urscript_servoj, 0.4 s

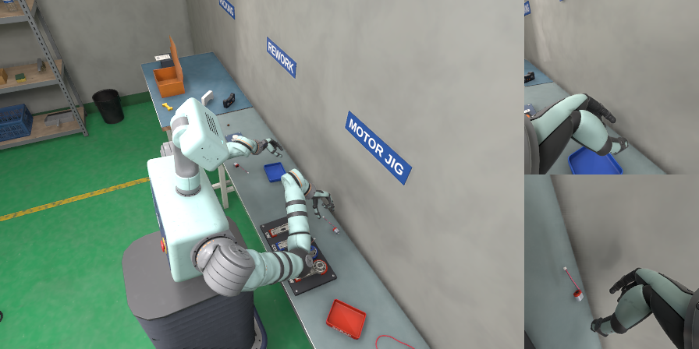R joints 55 4 -47 89 43 -142 89, 516 -10 115, 11 -53 -84, 99 10 6, 33, tips 12 8 105, 13 71 106, 5 36 62. L joints 6 44 -2 131 33 -85 134, 490 335 161, 68 -40 -61, -51 -86 0, 18, tips 12 -18 105, 13 -61 106, 5 -37 62. Torso joints 252. Base. Camera -22 -620 1080, 29 65 -70, 91 -41 0
servoj([0.9653, 0.0669, -0.8119, 1.5532, 0.7428, -2.4727, 1.5500]) # right
rq_move(149) # right
set_thumb([0.012, 0.008, 0.105]) # right
set_index([0.013, 0.071, 0.106]) # right
set_middle([0.005, 0.036, 0.062]) # right
servoj([0.1125, 0.7716, -0.0378, 2.2912, 0.5728, -1.4883, 2.3314]) # left
rq_move(198) # left
set_thumb([0.012, -0.018, 0.105]) # left
set_index([0.013, -0.061, 0.106]) # left
set_middle([0.005, -0.037, 0.062]) # left
set_torso([0.252])
set_base([0.000, 0.000, 0.0000])

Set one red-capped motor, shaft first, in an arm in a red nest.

servoj([0.9726, 0.0566, -0.8154, 1.5376, 0.7406, -2.4724, 1.5523]) # right
rq_move(150) # right
set_index([0.012, 0.071, 0.105]) # right
set_middle([0.005, 0.036, 0.063]) # right
servoj([0.1039, 0.7784, -0.0295, 2.2835, 0.5753, -1.4683, 2.3251]) # left
rq_move(196) # left
set_base([0.000, 0.000, 0.0005])
